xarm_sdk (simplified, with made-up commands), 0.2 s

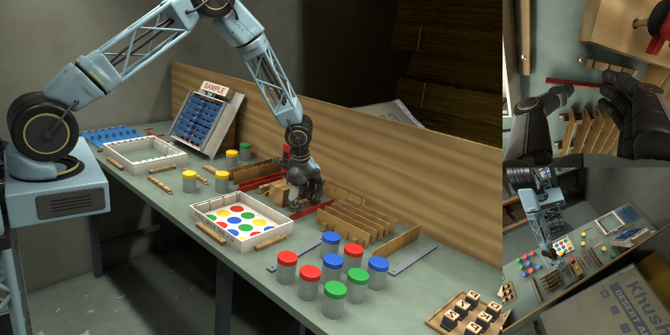R 823 -5 57, 28 12 -95, 87 39 30, 47, tips 0 -35 175, 30 36 178, 0 35 178, -30 35 178. Base. Camera 17 -1020 672, 47 80 -37, 87 -48 6
arm.set_servo_cartesian([822.8, -4.5, 56.8, 162.4, 0.0, 114.2])
arm.set_gripper_position(262)
arm.move_thumb(0.0, -34.7, 174.6)
arm.move_index(30.3, 35.5, 177.8)
arm.move_middle(0.0, 35.5, 177.8)
arm.move_ring(-30.3, 35.4, 177.8)
base.move(0.0, 0.0, 0.0)

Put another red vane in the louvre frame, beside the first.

arm.set_servo_cartesian([823.8, -3.2, 51.6, 161.9, 0.0, 114.2])
arm.set_gripper_position(288)
arm.move_thumb(0.0, -39.7, 176.6)
arm.move_index(30.3, 35.6, 177.8)
arm.move_ring(-30.3, 35.5, 177.7)
base.move(0.1, 0.0, 0.0)
